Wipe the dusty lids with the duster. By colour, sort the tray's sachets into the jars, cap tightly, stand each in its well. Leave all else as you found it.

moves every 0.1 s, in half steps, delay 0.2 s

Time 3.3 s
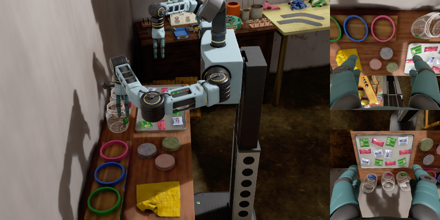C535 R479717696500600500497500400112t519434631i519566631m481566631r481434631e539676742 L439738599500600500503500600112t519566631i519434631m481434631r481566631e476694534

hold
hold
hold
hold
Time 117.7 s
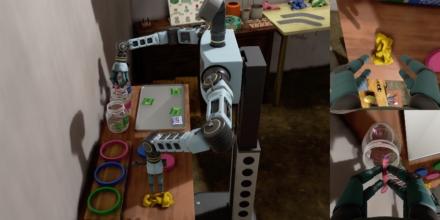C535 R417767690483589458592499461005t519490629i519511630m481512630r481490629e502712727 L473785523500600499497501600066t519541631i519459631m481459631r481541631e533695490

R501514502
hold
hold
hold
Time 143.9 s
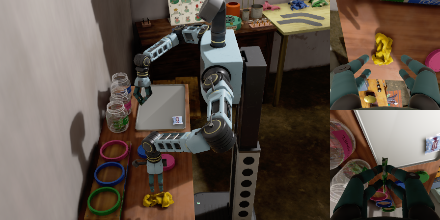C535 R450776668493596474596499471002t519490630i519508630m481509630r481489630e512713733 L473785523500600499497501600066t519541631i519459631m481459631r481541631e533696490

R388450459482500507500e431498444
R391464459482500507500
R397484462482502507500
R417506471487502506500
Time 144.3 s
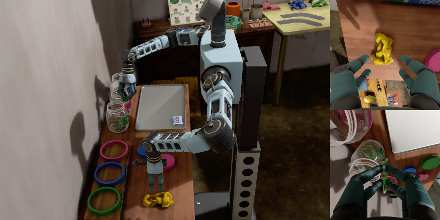C535 R430766660490593464596499472002t519490630i519508630m481509630r481489630e500714725 L473785523500600499496501600066t519541631i519459631m481459631r481541631e533695490

R445528482
R472538492
R492538499
R501528502500500503500
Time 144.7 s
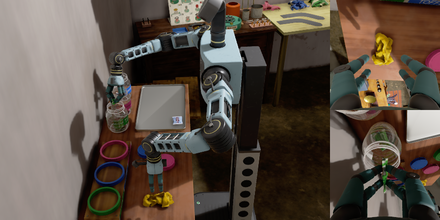C535 R416768655488589457596499472002t519490630i519508630m481509630r481489630e491715715 L473785523500600500497500600066t519541631i519459631m481459631r481541631e533695490

hold
hold
hold
hold
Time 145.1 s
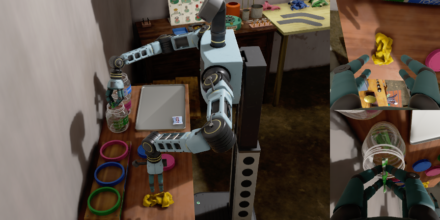C535 R415772654487589457596500472002t519490630i519508630m481509630r481489630e491717713 L473785523500600500497500600066t519541631i519459631m481459631r481541631e533695490

hold
Rt500504498i500493497m500493497r500508497
Rt500497499i500502499m500502499r500500499
Rt500489501i500512501m500512501r500490501
Rt500487501i500515501m500514501r500487501
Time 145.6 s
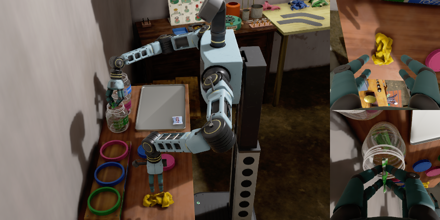C535 R415772654487589457596500471002t519490630i519508630m481509630r481489630e491717713 L473785523500600500497500600066t519541631i519459631m481459631r481541631e533695490

Rt500488501i500514501m500514501r500487501
Rt500494500m500508500r500492500
Rt500498500i500503500m500503500r500497500
Rt500501500
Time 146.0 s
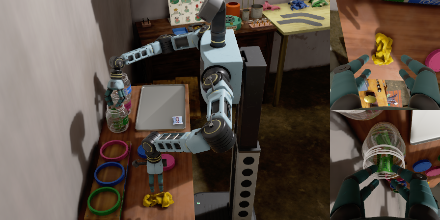C535 R415772654487589457596500471031t519476631i519523631m481523631r481477631e491717713 L473785523500600500497500600066t519541631i519459631m481459631r481541631e533695490

R501492502m500499500r500501500
R504480502
R515466503502500499500
R537458503504498499500
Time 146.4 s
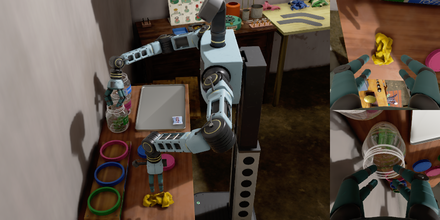C535 R415772654487589457596500471032t519476631i519525631m481524631r481475631e491717713 L473785523500600500497500600066t519541631i519459631m481459631r481541631e533695490

R565464505509496498500
R593482507513492497500
R613506509517490496500
R623526508519488494500
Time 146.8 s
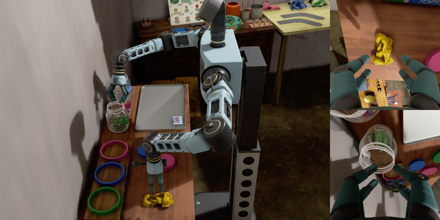C535 R422766655488591460596501472032t519476631i519525631m481524631r481476631e493715717 L473785523500600500497500600066t519541631i519459631m481459631r481541631e533695490

R624538507519488494500
R624544507519488494500
R624548507519490494500
R626548505519490494500
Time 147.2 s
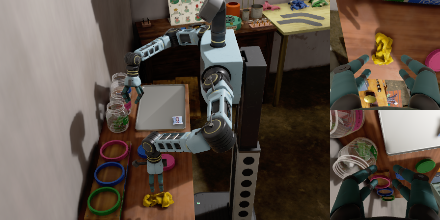C535 R442770656492595470598502479032t519476631i519525631m481524631r481476631e501714726 L473785523500600500496500600066t519541631i519459631m481459631r481541631e533695490

R626550505520488496500
R624548507520488496500
R624548507520488496500
R624548507519490494500
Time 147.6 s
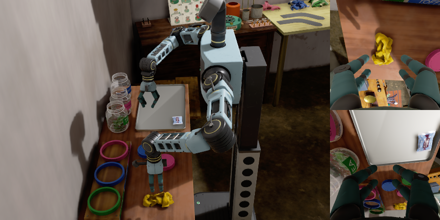C535 R463778658495598481599502485032t519476631i519525631m481524631r481476631e508715731 L473785523500600500496500600066t519541631i519459631m481459631r481541631e533695490

R621548507519490494500e520514504
R617546508519490494500e517516501
R603540507517490496500
R580530505513492497500
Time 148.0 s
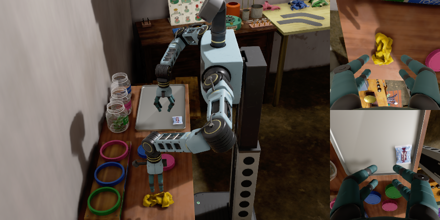C535 R484787659498600492600501491032t519476631i519525631m481524631r481476631e514717733 L473785523500600500497500600066t519541631i519459631m481459631r481541631e533695490

R552518503509496498500
hold
hold
hold
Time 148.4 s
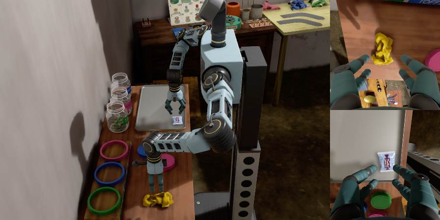C535 R497792660500600500600500495032t519476631i519525631m481524631r481476631e516720733 L473785523500600500496500600066t519541631i519459631m481459631r481541631e533695490

hold
hold
R501530507500494500500t500496500i500503500m500504500r500497500
R501558510500488500500
R500574513500488500500m500503500r500497500
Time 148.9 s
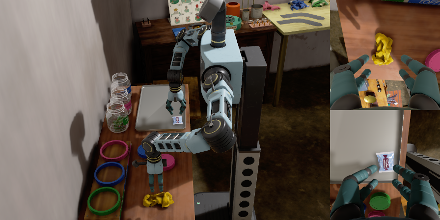C535 R497792660500600500600500495032t519476631i519525631m481524631r481476631e516720732 L473785523500600500497500600066t519541631i519459631m481459631r481541631e533695490

R501572510500490500500
R502562506
R503548503
R503528503
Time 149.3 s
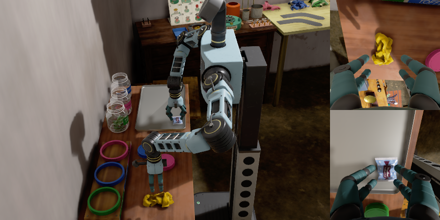C535 R497804662501600500600499502039t519472631i519527631m481527631r481473631e517723731 L473785523500600500497500600066t519541631i519459631m481459631r481541631e533695490

R501514502
hold
hold
Rm500501501
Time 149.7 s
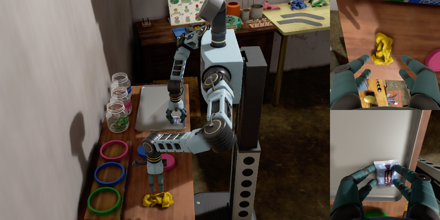C535 R497809662501600500600499502038t519472631i519527631m481527631r481472631e517725730 L473785523500600500496500600066t519541631i519459631m481459631r481541631e533695490

Ri500502501
Rt500512500i500489501m500489501r500512500
R503504503500500503500
Rt500512500i500488500m500488500r500512500
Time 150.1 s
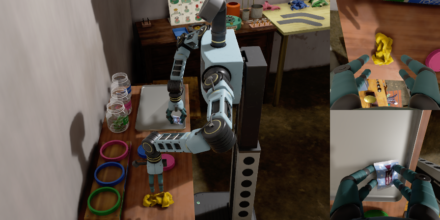C535 R497809662501600500600499502038t519472631i519527631m481527631r481473631e517725730 L473785523500600500497500600066t519541631i519459631m481459631r481541631e533696490

Rt500504500i500494500m500494500r500506500
Rt500505498i500494498m500494498r500507498
Rt500507497i500492497m500492497r500509496
R501498502t500506498r500509497
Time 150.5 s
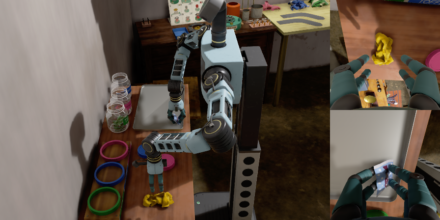C535 R497809662501600500600499503015t519485631i519516631m481515631r481484631e517725730 L473785523500600500497500600066t519541631i519459631m481459631r481541631e533696490

R501488502
R495470507m500496499
R485452516503498500500i500495499
R465444530506496500500m500495499
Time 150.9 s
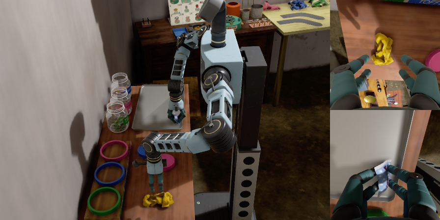C535 R497808662500600500600500503006t519489630i519512629m481512629r481490629e517725730 L473785523500600500497500600066t519541631i519459631m481459631r481541631e533696490

R444444551510494502500t500502500
R427446565513494502500e493452519
R415448576514492501500t500503499i500495498
R409450581515492503500m500494498r500505498
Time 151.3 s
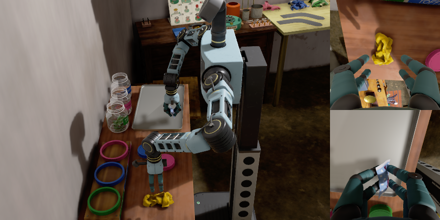C535 R489798670499600505600501505005t519490630i519511630m481512630r481490629e517718734 L473785523500600500496500600066t519541631i519459631m481459631r481541631e533695490

R407450579515492503500
R409450581515492503500
R409450581515492503500
R409452581518492503500
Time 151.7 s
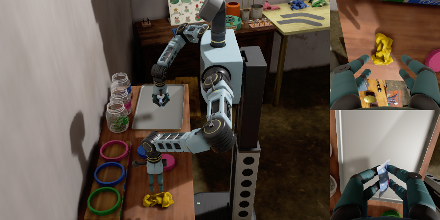C535 R474790682498599512600501510005t519490629i519511630m481511630r481491629e516713735 L473785523500600500497500600066t519541631i519459631m481459631r481541631e533695490

R409452581518492503500
R409452581517492504500
R407450582517490504500
R409450581517490504500
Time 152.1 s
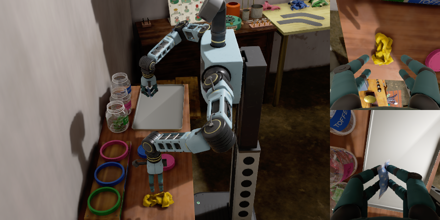C535 R458782696496598522599501515005t519490629i519511630m481511630r481491629e514709736 L473785523500600500497500600066t519541631i519459631m481459631r481541631e533695490

R409450581517492504500
R409452581515492503500
R407452579515492503500
R407454579517490504500
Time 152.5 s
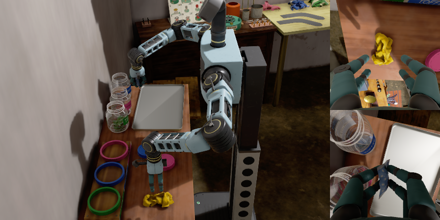C535 R442773710493595530598501520005t519490629i519511630m481511630r481491629e510707734 L473785523500600499497501600066t519541631i519459631m481459631r481541631e533695490

R406460581518490506500
R412474578518492506500
R419490572515492505500
R436510557512494505500
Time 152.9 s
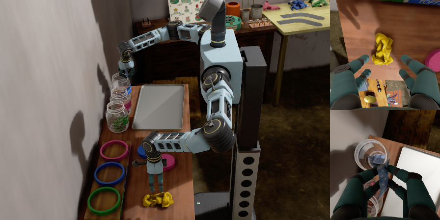C535 R423766726490592539597500525005t519490629i519511630m481511630r481491629e501705728 L473785523500600499497501600066t519541631i519459631m481459631r481541631e533695490

R459530538
R480538520
R494536508
R500526503
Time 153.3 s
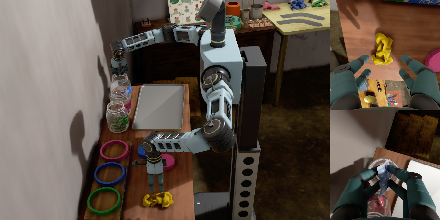C535 R414768733488590543596500528005t519490629i519511630m481511630r481491629e496706724 L473785523500600499497501600066t519541631i519459631m481459631r481541631e533695490

hold
hold
hold
hold
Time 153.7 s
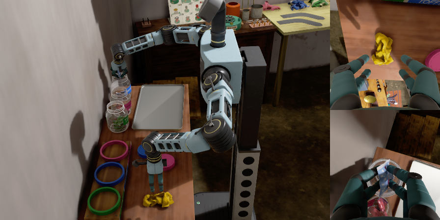C535 R414772734487589543596500528005t519490629i519511630m481511630r481491629e495708722 L473785523500600499497501600066t519541631i519459631m481459631r481541631e533695490

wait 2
Rt500501500i500496499m500496498r500502499 Lt500512500i500488500m500488500r500512500
Rt500493501i500504500m500504500r500494501 Lt500521500i500479500m500479500r500521500
Rt500485502i500513501m500513501r500485502
Rt500483501i500516501m500515501r500483501 Lr500512499
Ri500513501m500513501 Lm500495499
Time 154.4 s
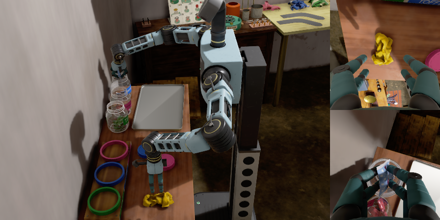C535 R414772734487589543596500528007t519489630i519512630m481512630r481489630e495708722 L473785523500600499497500600085t519551632i519450632m481450632r481550632e533695490

hold
Rr500497500
hold
R503492500500498500500 L504500507500494500500
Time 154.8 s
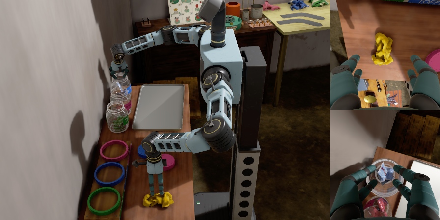C535 R414772734487589543596500528038t519473631i519526631m481526631r481474631e495708722 L473785523500600500497500600107t519562631i519438631m481438631r481561631e533695490

R504480499 L506500519500484500500
R510466494501490502500e513482518 L510502542500466500500
R520456483503476500500e527474532 L515504569500446500500
R535460470504456502500 L518506592500428500500
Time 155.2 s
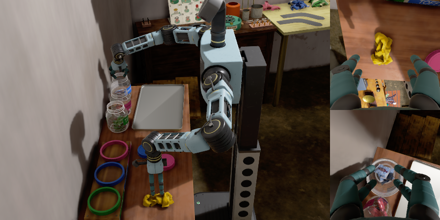C535 R414771734487589543596500529039t519472631i519527631m481527631r481473631e495707722 L473785524500600500493500600108t519562631i519438631m481438631r481562631e533696490

R550474457505434503500 L520506604500418500500
R562486447504418505500 L521506608500412500500e442532515
R570494440504410505500 L523508610500410500500
R570498437504408505500 L523508610500410500500
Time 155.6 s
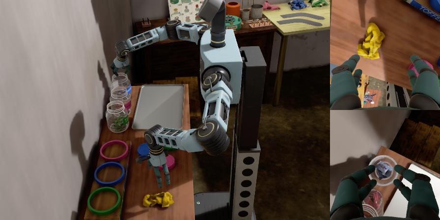C535 R418765729476588541587500549039t519472631i519527631m481528631r481473631e503703730 L476786538500600499457501590108t519562631i519438631m481438631r481562631e527700491

R572500436504406505500 L521508608500410500500
R569500436502406506500 L521508608500410500500
R569500436501406507500 L521508608500410500500
R567500437501408507500 L523508610501410502500
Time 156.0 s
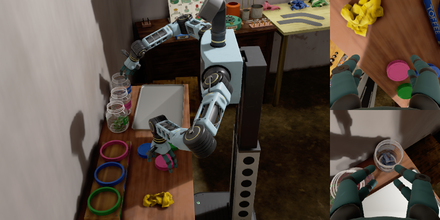C535 R429764719455586525549500587039t519472631i519527631m481528631r481473631e520700740 L479787557501600499417501556108t519562631i519438631m481438631r481562631e516707495

R564498440499410508500 L523508610501410502500
R556498449498422507500 L521506608501410502500
R541498462500440506500 L521506608500410500500
R526500475498460504500 L523508607502410499500e456564587
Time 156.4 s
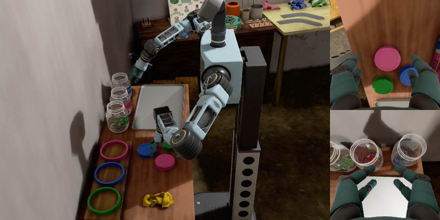C535 R441764706445583495491500600039t519472631i519527631m481528631r481473631e537696744 L483789578501600499400501499108t519562631i519438631m481438631r481562631e502720508

R512500487 L521508608501410502500
L522508605501412502500
L520506604501414502500
L520506591503424500500
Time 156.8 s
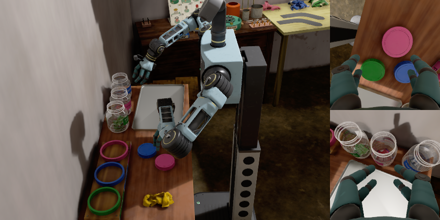C535 R445764702445582482469500595039t519472631i519527631m481528631r481473631e540695744 L486790595501600499411500454108t519562631i519438631m481438631r481562631e496729519

L517504569503442500500
R503498497 L512502542501462502500
L507500520
L502500506
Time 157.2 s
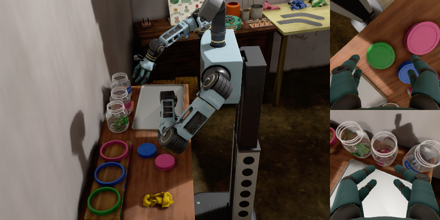C535 R445764702445582482469500595039t519472631i519527631m481528631r481473631e540695744 L489792611501600500441500419108t519562631i519438631m481438631r481562631e495738535

hold
L502500499502500499500
hold
hold
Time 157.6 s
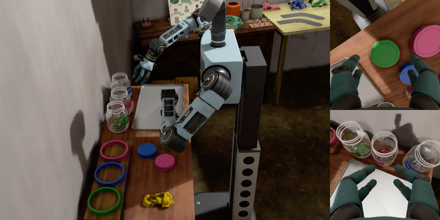C535 R445764702445582482469500595039t519472631i519527631m481528631r481473631e540695744 L489792614500600500448500415108t519562631i519438631m481438631r481562631e495740537

hold
hold
R503498495 L502500496
R502498493 L502500493
hold
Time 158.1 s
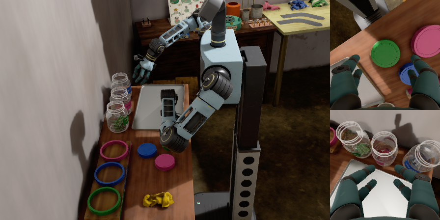C535 R445764702445582482469500595039t519472631i519527631m481528631r481473631e540695744 L489792614501600500448501415108t519562631i519438631m481438631r481562631e495740537

hold
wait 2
R502498493500498500500
R502502477496492501500
R500508445487482506500
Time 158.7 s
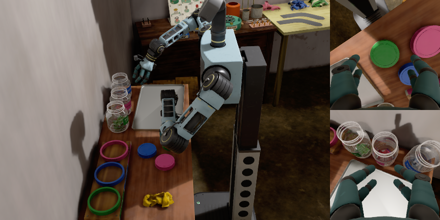C535 R445764701445582482469500595039t519472631i519527631m481528631r481473631e540695744 L489792613501600500448501415108t519562631i519438631m481438631r481562631e495740537

R499514406475472511500
R499516369465462517500
R502510343454458526500 L502500499
R506500326445460534500e444536487
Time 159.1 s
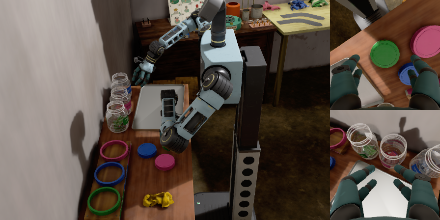C535 R445765693445579471460506592039t519472631i519527631m481528631r481473631e538696744 L489792613501600500448501415108t519562631i519438631m481438631r481562631e495740537

R508488325439470542500e438542482
R507480339439484549500e435550477
R505480364444504551500e434560469
R502488398452524549500e438566464
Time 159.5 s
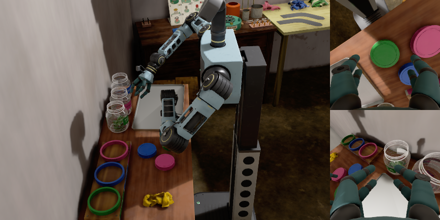C535 R445766665444555438438522576039t519472631i519527631m481528631r481473631e529702742 L489792613501600500448501415108t519562631i519438631m481438631r481562631e495740537

R499506438467544544500e442572457
R503526473483556536500e450572454
R513548502501564526500e458570451
R524562522515566514500e467566452
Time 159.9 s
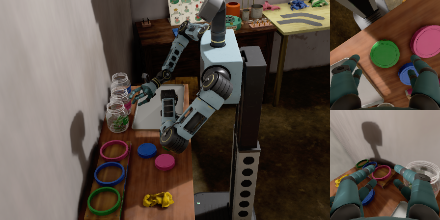C535 R445763646428517433437525574039t519472631i519527631m481528631r481473631e519712737 L489792613501600500448501415108t519562631i519438631m481438631r481562631e495740537

R534570531525564505500e475562453
R541568533531556497500e482554457
R543558529532544494500e487542464
R538544523528532492500e489530472
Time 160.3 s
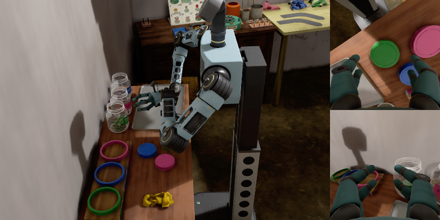C535 R447772648407509464466516592039t519472631i519527631m481528631r481473631e513723729 L489792613501600500448501415108t519562631i519438631m481438631r481562631e495740537

R527526516519520494500
hold
hold
hold
